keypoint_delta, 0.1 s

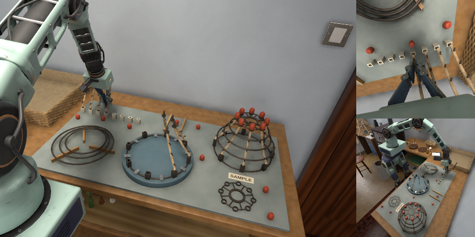R -267 609 954, 7 95 30, -97 0 23, 7. Base. Camera 686, 5 57 82, 100 -8 0

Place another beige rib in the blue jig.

R500498500493500502507500498 B500500500
